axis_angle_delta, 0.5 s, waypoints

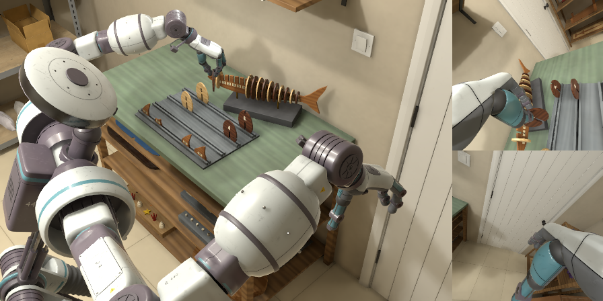R 616 -560 516, 0 0 -100, 100 0 0, 119, tips 21 -14 152, 30 130 154, 6 130 155. L 710 511 244, 14 13 -98, -86 50 -5, 0, tips 22 -48 154, 30 -69 155, 6 -68 155. Base. Camera 57 -1144 1360, 29 70 -65, 91 -41 -3

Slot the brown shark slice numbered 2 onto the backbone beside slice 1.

right position: 0.0 0.0 0.0
left position: 8.3 9.7 0.5; rotation: -0.01 0.01 -1.00 19.6; gripper: 0.0; thumb: 0.2 -1.8 -0.6; index: -0.1 1.0 -0.4; middle: 0.1 0.7 -0.3
base: 0.0 0.0 0.0
